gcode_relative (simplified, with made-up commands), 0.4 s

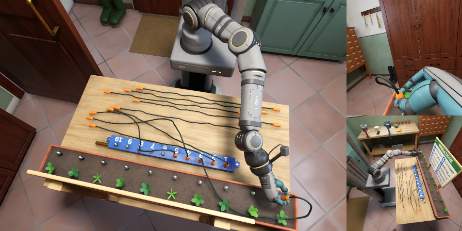R 668 379 164, 10 81 -57, 99 -10 2, 3, tips 11 29 104, 13 51 105, 5 38 53. Base. Camera 780 77 892, -40 -12 -91, -20 98 -4

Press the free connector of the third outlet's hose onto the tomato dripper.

G91 G1 X-2.2 Y2.4 Z-20.7 A4.5 B4.7 C0.1 S0.0
